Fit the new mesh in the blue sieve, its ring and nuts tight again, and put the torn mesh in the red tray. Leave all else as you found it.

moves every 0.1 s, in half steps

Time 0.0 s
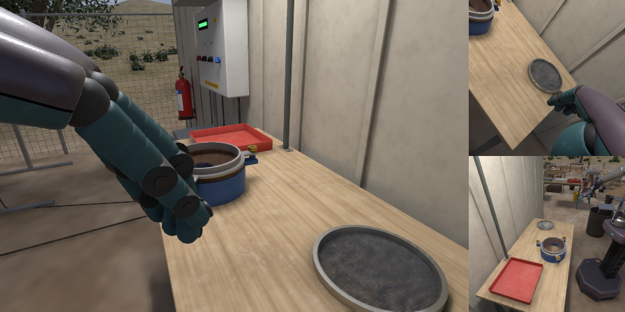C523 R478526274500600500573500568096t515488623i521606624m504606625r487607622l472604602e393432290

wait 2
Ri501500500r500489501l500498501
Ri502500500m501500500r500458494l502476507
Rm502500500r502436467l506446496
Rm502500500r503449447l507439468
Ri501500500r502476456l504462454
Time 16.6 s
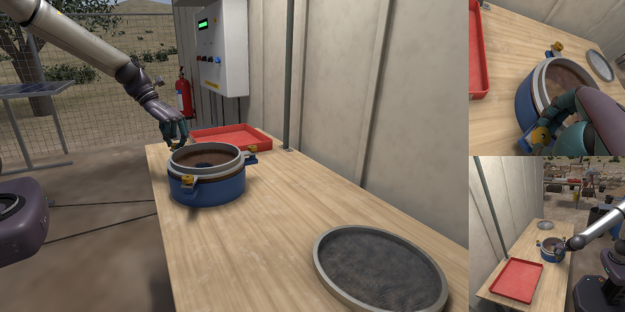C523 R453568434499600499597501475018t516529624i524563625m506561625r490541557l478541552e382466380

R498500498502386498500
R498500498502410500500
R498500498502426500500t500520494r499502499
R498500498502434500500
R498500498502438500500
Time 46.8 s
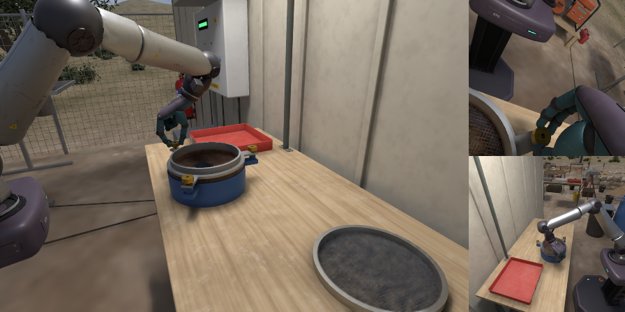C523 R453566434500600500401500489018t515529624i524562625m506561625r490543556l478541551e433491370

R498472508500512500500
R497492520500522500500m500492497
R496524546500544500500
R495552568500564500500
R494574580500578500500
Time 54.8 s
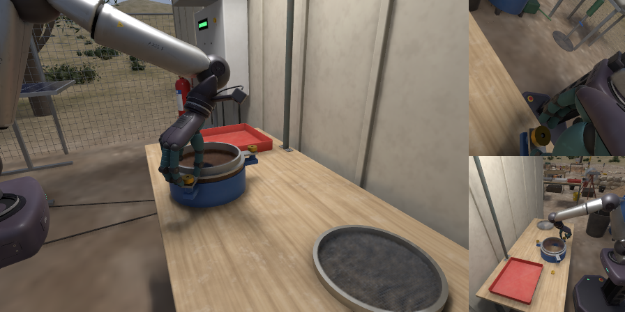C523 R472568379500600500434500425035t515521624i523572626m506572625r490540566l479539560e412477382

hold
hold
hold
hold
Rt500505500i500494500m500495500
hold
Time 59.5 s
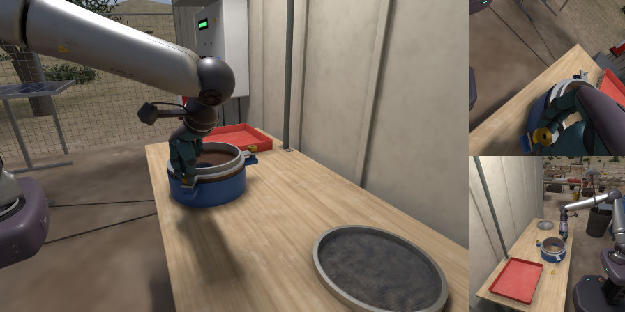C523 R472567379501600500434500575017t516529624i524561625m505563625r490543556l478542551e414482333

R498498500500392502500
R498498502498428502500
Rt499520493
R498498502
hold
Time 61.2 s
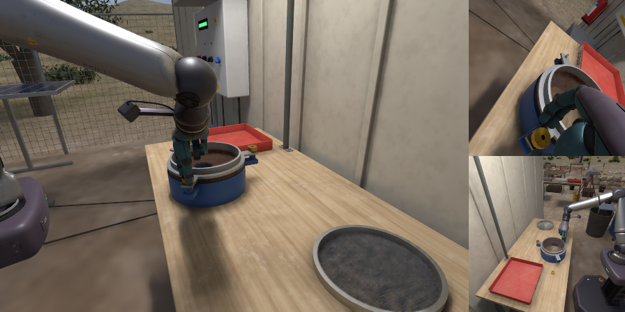C523 R472567379500600500479500598035t515522624i523571625m506572625r490541563l478540556e405476334

R498496500500638500500l501500502
R498496498500638498500r500500502
R498498498500636498500r500500502l500500502
R498498498500622498500
R498500498500608498500
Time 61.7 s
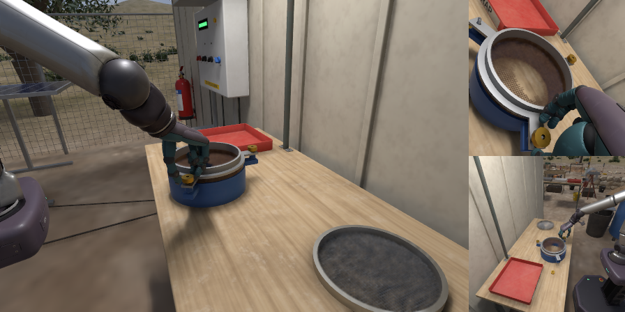C523 R472567379500600500569500573034t515522624i523571625m506572625r490541566l478540559e384465350

R498500498500594500500l501500501
R498498500500578500500
R500498500500566498500
R500498500500556498500
R500498500500552498500
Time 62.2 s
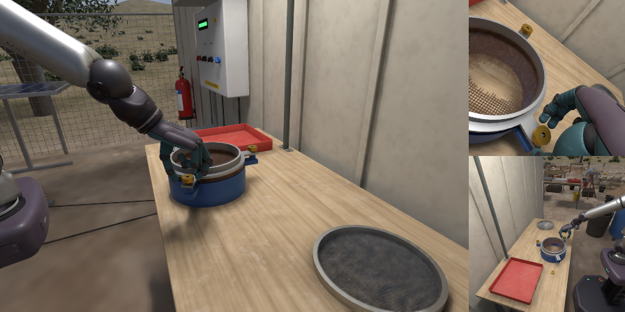C523 R472567379500600500597500525034t515522624i523571625m506572625r490541567l479540559e375463359

R500498500500550500500
R500498500500554500500e495498520
R500498500500558500500
R500498500500562500500
R502496500498566498500
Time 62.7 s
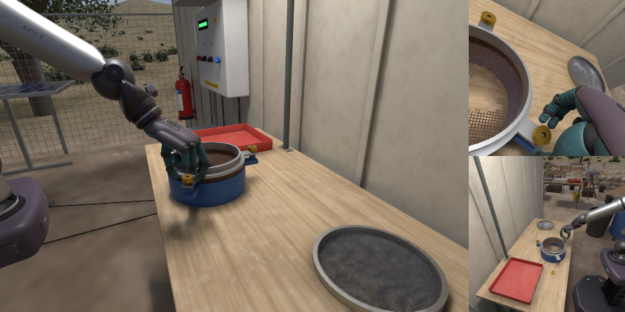C523 R471567379499600501599501487034t515522624i523571625m506572625r490541567l479540559e374463363

R502498498498570498500
R502498498498590498500
R500498498500612498500
R500498500500628498500
R500500500500636500500
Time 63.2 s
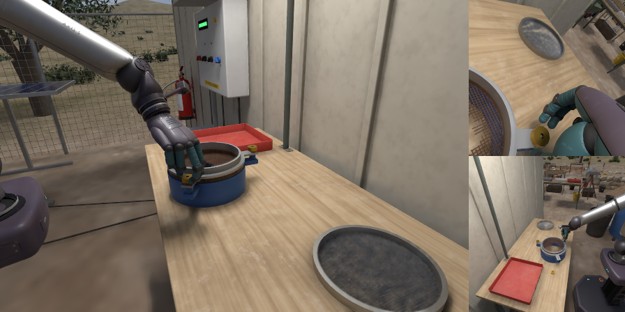C523 R472566379500600500570500428034t515522624i523571625m506572625r490541567l479540559e384464368

R500502500500638500500
R498504500500638502500
R498504500500638502500
R496504500500636502500
R498504500502630500500
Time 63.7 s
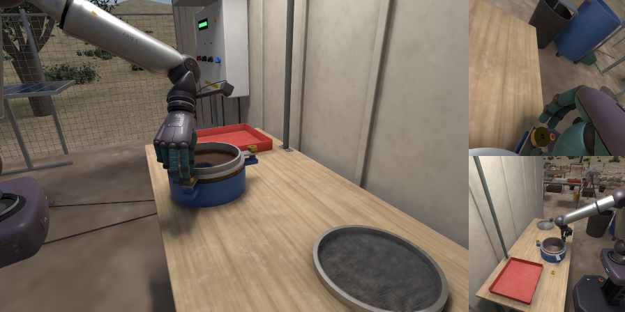C523 R472567379501600499479500402034t515522624i523571625m506572625r490541567l479540559e404472378

R498504500502612500500
R498502500502576500500
hold
hold
hold
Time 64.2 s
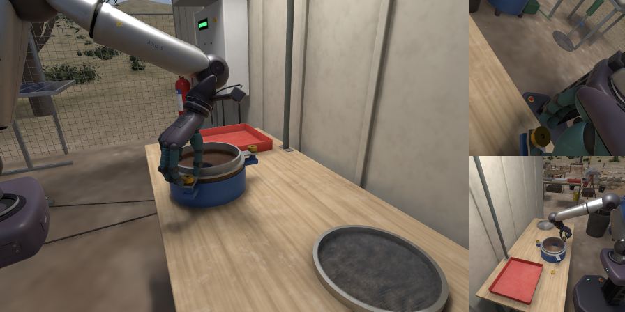C523 R472567379501600500433500426034t515522624i523571625m506572625r490541567l479540559e412477381

hold
Rt500504500i500495500m500496500
hold
Ri500495500m500496500
Rt500503500i500495500m500496500
Rt500503500i500495500m500496500
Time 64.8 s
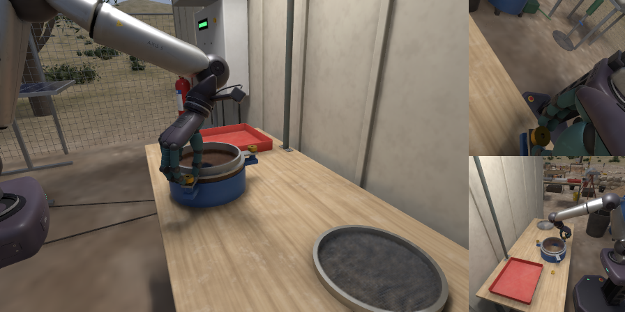C523 R472567379500600500433500426025t515526624i523565625m506567625r490541567l479540559e412477381

Rt500503500i500495500m500496500
Rt500499500i500500499m500496500
Ri500501499m500496500
Rm500496500
Rt500504499i500497499m500499499r500500499
Rt501510498i499494499m500497498r500500497l500500498
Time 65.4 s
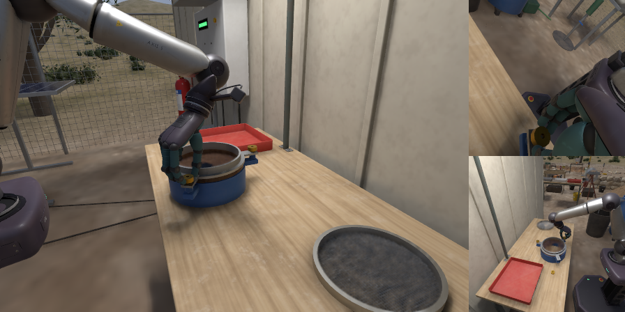C523 R472567379500600500433500426022t515527624i524565625m506562625r490541566l479540559e412477381

Rt501510498
R500500498500492500500t501510498i499494499m500496498r500500497l500500497
R500500498500462500500t501511497i499493498m500495498r500500497e484490491
R500500498500426500500t501513497i499492498m499494498r500500497l501500498
R498500498500394500500t501514497m499493498r500500497l501501498
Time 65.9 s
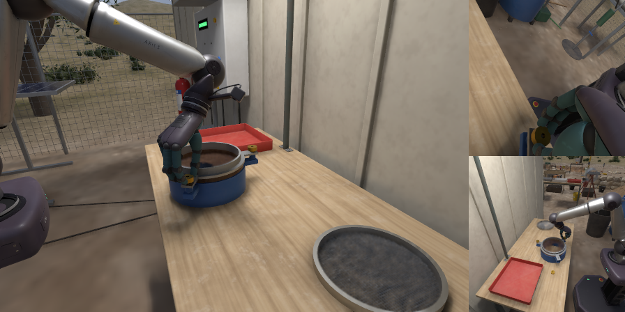C523 R472567379500600500447500415019t515529624i523564625m506562625r490541562l479540556e410475380

R498500498500374500500t501513497m500494498r500500497l501501498
R498500500500366500500l500500498
R500500500500362500500t501515495i499491497m500494497r500501497l500500498
R500500500500362500500t502517495i499490497m500493497l500500498
R500500500500362500500t502519494i499489497m499492497
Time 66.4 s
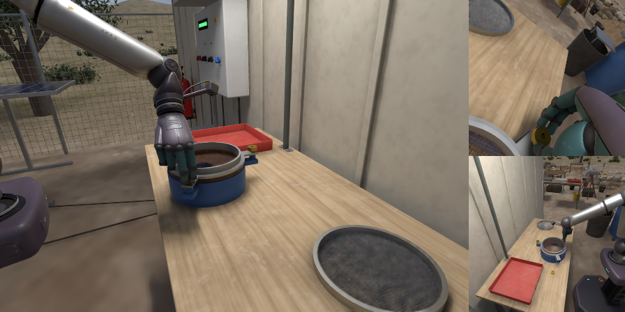C523 R472567379500600500537500407018t515529624i524563625m506561625r490541558l479540553e392467373

R498500500500362500500r499501498l500501499
R498500502500368498500l500501499
R498500502500390498500r499501499
R498500500500412498500
R498500500500430500500
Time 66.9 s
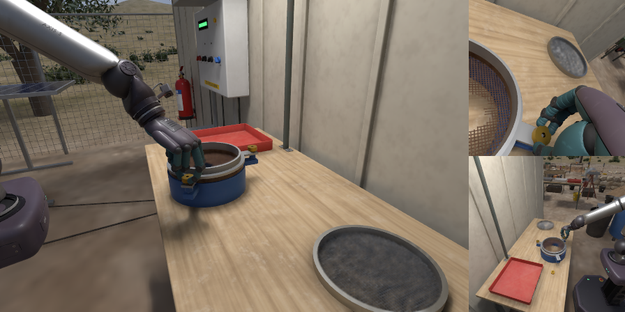C523 R472567379500600500595500468017t516531624i525563625m505562625r490542556l478541551e377463364

R498500500502436500500
R498500500502442500500t501517494i497488496m501491496r500501499e495498484
R498500500502446500500
R498502500500450500500
R498502502500452500500
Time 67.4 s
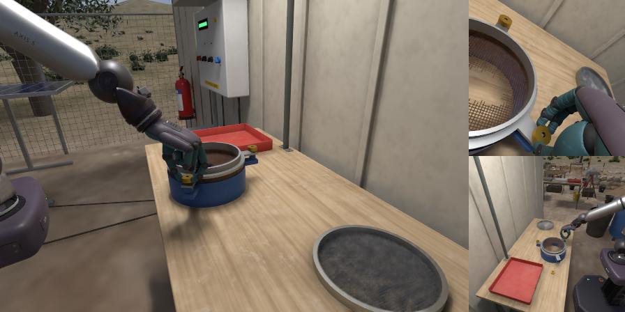C523 R472567379500600500600500507017t516531624i524564626m506562625r490543556l478541551e375463361

R498500502502452500500
R498500502502450502500
R498500502504440502500e526506465
R498500502504428502500
R498500502504418500500
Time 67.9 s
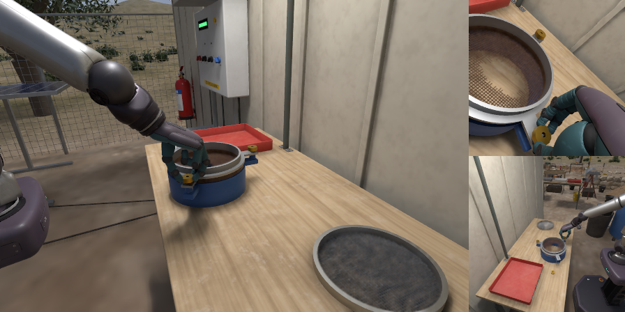C523 R472567379500600498588501548017t516531623i524564626m506562625r490543556l478541551e378464357

R498500504504402500500
R498500504504386502500
R498500504504372502500
R498500502502364502500
R496500502502362502500
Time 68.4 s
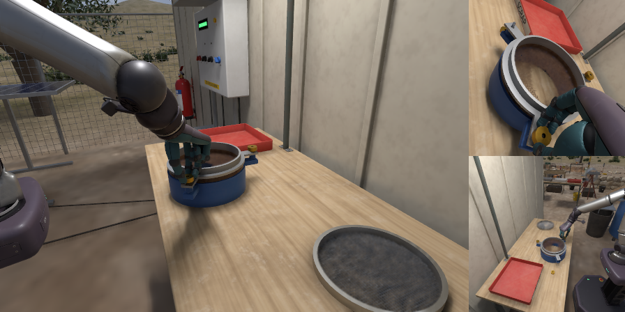C523 R472567379501600499527501596017t515530624i524563625m506562625r490543556l478541551e394469342

R496500500502360504500
R496500500500360504500
R496500500500362504500m500492497
R496500500500368502500
R496500500500378504500
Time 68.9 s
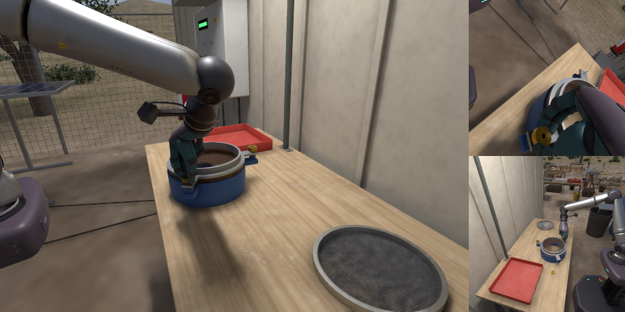C523 R472567379502600500434501576017t515529624i524562625m506561625r490543556l478541551e415482335

R496500498500410504500
R498500498500448504500
hold
hold
hold
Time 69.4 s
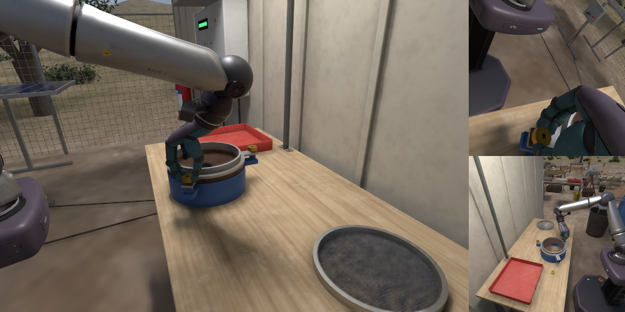C523 R472567379500600500410500543017t515529624i524562625m506561625r490543556l478541551e423486337

Rt501517495m500494498
R496500500500504500500t500508498i499495499m500497499
Rt500499500i500501500m500501500
R496500500500510500500t500497500i500503500m500503500
R498500498500538502500t500496500i500505500m500505500
R498498498500574502500t500494500i500508500m500509500r500499502l500499502
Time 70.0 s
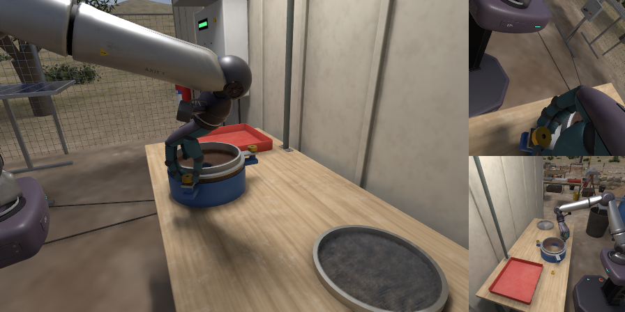C523 R472568379500600500413500549024t515526624i524565625m506564625r490543556l478541551e422486337

R498496500500606500500t500494500i500506500r500498506l500499503
R498494500500624500500t500498500r500499505l501497504
R498494500500634500500m501501500r500499503l501499505
R498494500502638500500r500500502
R498494500502638500500r500500502l500500503
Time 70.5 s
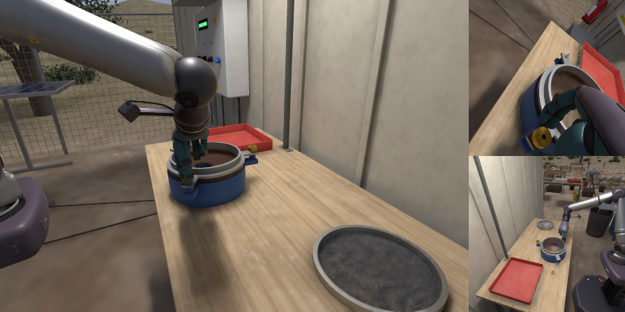C523 R472567379500600499479501598034t515522624i524571625m506571625r490541561l479539557e405475336

R498496500502638498500r500500502
R498496500500638498500r500500502l500500502
R498498498500636498500r500500502
R498498498500622500500r500500502
R498498498500606500500
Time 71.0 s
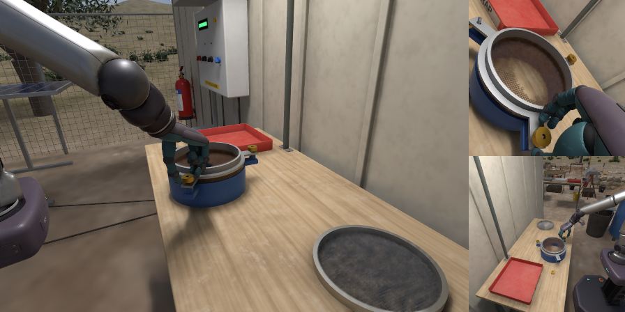C523 R472567379500600500562500578034t515522624i524571625m507571625r490541564l478539559e383465351

R500498500500594500500r500499501
R500498500500578498500
R500498502500566498500
R500498500500556498500
R500498500500552500500
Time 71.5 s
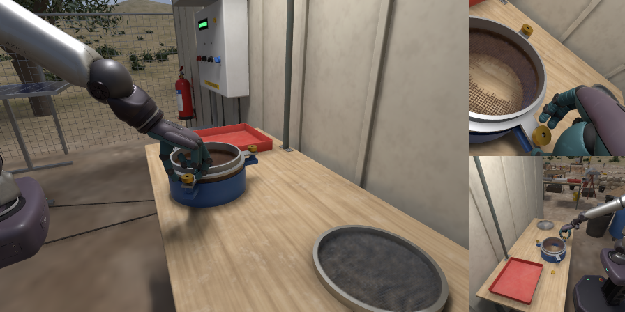C523 R472567379500600500597500525034t515522624i524571625m507571625r490540566l478539560e375463360

R500498500500550500500
R500498500500552500500e495498520
R500498500500556498500
R500498498500562498500
R500498498500566498500
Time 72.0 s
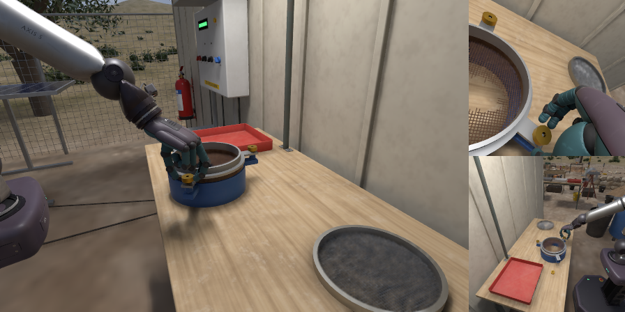C523 R471567379499600500599501488034t515522624i524571625m507571625r490540566l478539560e374463363

R502498498498568498500
R502498498498586500500
R502498500500610500500
R502500500500628498500
R500500500500636498500
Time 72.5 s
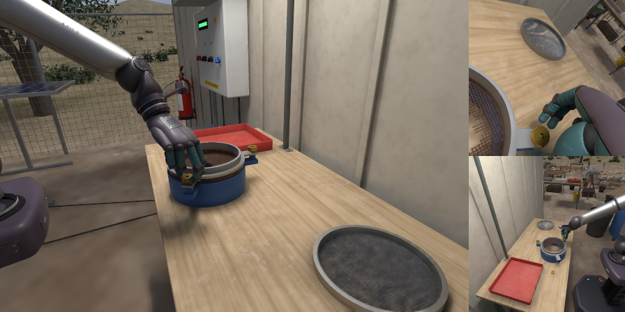C523 R472566379500600501571500430034t515522624i524571625m507571625r490540566l478539560e383464368

R498502500498638500500
R498502500500638500500
R498504500500638502500
R498504500502636502500e596546539
R496504500502630502500
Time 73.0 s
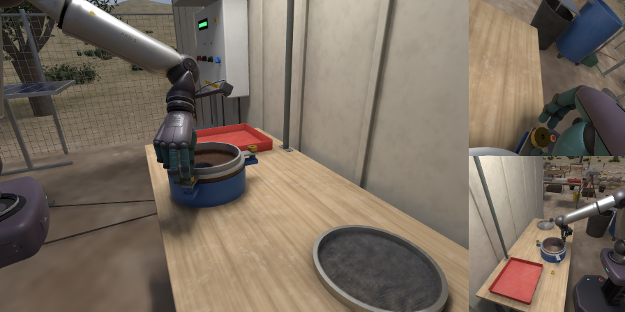C523 R472567379501600500481500402034t515522624i524571625m507571625r490540566l478539560e403472379

R498504500502616502500
R498504500502578500500
R500502500502542500500
hold
hold
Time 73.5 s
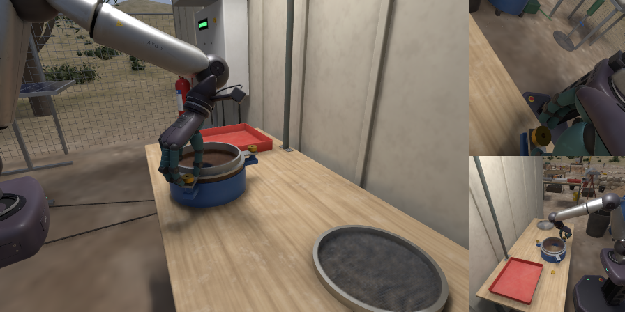C523 R472567379501600500433500426034t515522624i524571625m507571625r490540566l478539560e412477381

hold
Rt500504500i500495500m500496500
hold
Ri500495500m500496500
Rt500503500i500495500m500496500
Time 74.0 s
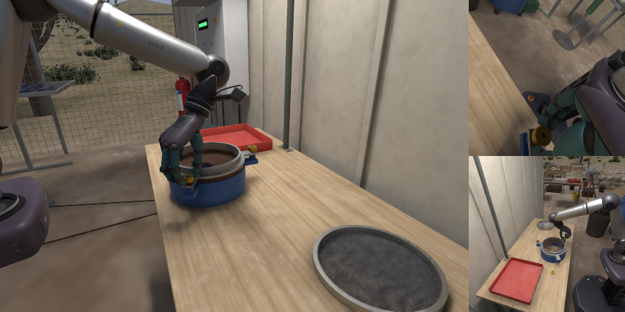C523 R472567379500600500433500426026t515526624i524567625m507567625r490540566l478539560e412477381

Ri500495500m500496500
Rt500503500i500495500m500496500
Rt500498501i499500500m500496501
Rt500498500m500496500
Rt500505499i499496499m500499499
Rt501513497i499492498m499496497r500501498l501500498
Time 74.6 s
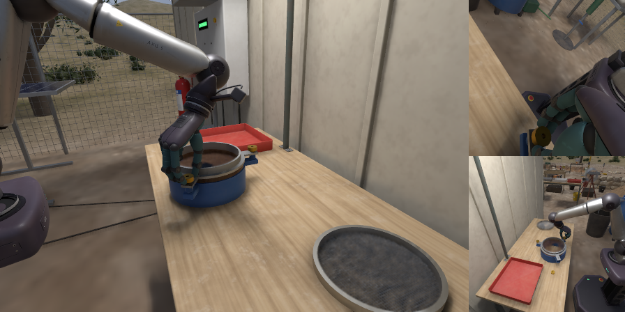C523 R472567379500600500433500426021t515527624i524563626m507563625r490540566l478539560e412477381

R498500500500494500500r500500497
R498498500500464500500t501513497i499492498m499494498l501500497
R498498498500428500500i499491498m500494498r500500497
R498498498500396500500t501514496i499490497m500494498r500500497l501500498
R498498498500376500500t501515496i499489497m500494498l500500498e425460470
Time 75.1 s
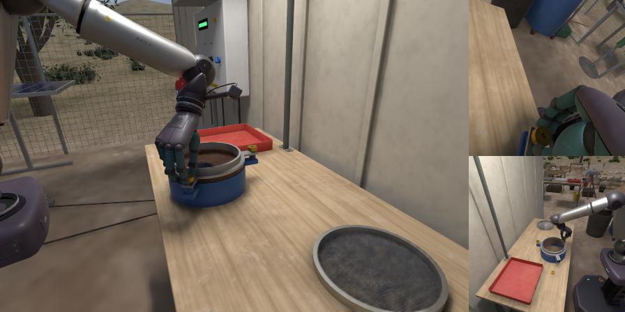C523 R472567379500600501468501405018t515529624i524562626m506562625r490540561l479539556e407474381

R500498500498366500500t501514496i498490497r500500497l500500498
R500498500498362500500t502516496m500494498l500500498
R500498500500362498500t502518494i498489496m500493497r500501497l500501498
R498498500500362500500t502520493i498487495m500492496l500501498
R498498500500362500500i498487496r500501498l500501498
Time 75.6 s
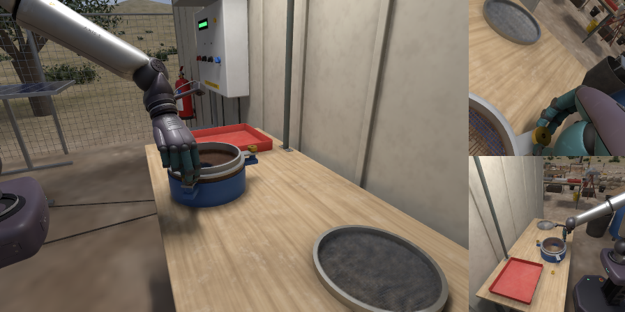C523 R472567379500600500561500421018t515529624i524562626m506561625r490541558l479540553e388466371

R498498502500366500500
R498498502500388498500r500501499l500501499
R498498502502412498500
R498500502502430498500
R498500502502438500500i498485495r499501499
